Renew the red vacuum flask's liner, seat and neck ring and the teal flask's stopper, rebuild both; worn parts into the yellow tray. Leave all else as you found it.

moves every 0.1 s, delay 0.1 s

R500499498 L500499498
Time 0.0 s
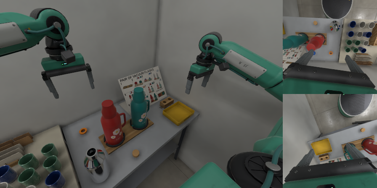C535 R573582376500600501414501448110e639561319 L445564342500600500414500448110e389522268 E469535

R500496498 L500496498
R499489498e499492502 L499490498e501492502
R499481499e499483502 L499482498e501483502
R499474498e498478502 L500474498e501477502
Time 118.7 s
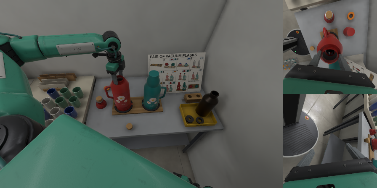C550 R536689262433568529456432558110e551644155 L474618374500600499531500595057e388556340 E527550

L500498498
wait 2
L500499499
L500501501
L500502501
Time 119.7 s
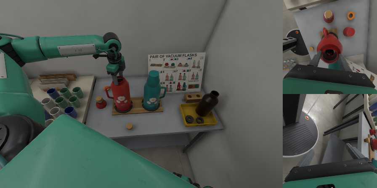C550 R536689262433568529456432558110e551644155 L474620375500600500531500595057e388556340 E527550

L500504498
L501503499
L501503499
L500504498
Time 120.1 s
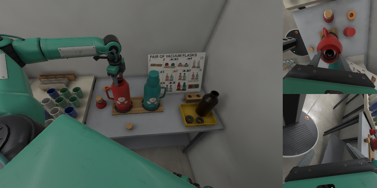C550 R536689262433568529456432558110e551644155 L474622375500600500531500595057e388557340 E527550

L500504498
L500504498
L501504499
L501504499
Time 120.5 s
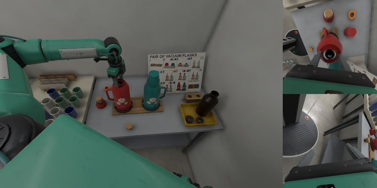C550 R536689262433568529456432558110e551644155 L473625374500600500531500595057e388558340 E527550

L500503499
L500502498
hold
hold
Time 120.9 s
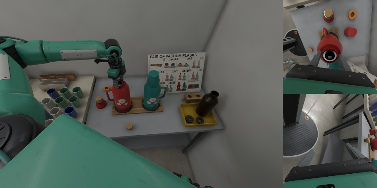C550 R536689262433568529456432558110e551644155 L473626374500600500531500595057e388558340 E527550

hold
L501500499500514500500
L501500499500529500500
L500500498500544500500e501499501
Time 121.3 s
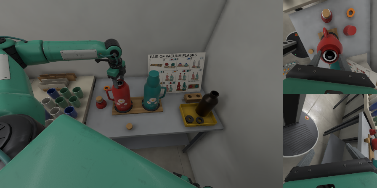C550 R536689262433568529456432558110e551644155 L473626375500600500543500590057e388559341 E527550

L500500498499553500500
L500500498499558500500
L501500498499559500500e500500501
L500500498499559500500
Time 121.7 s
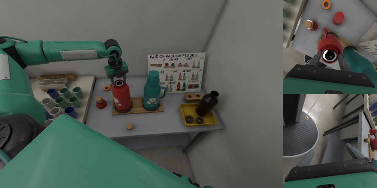C550 R536689262433568529456432558110e551644155 L473627375500600500589500545057e388559340 E527550

L500500498499560501500
L500500498499560501500e501498502
L500500498499560501500
L500500498500559501500
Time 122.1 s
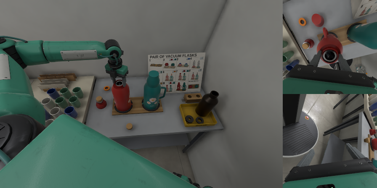C550 R536690262433568529456432558110e551644155 L473627374500600500588500452057e388559340 E527550

L500500498500560500500e501499501
L500500498500560500500
L500500498499560500500
L500501498499559500500
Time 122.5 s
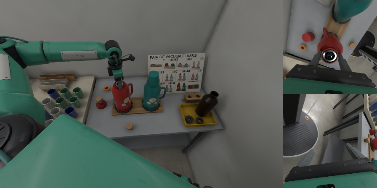C550 R536690262433568529456432558110e551644156 L473628374500600500530500405057e388559341 E527550

L500500498499559500500e501499502
L500500498499560500500
L500500498499559501500
L500500498499559501500e501499502
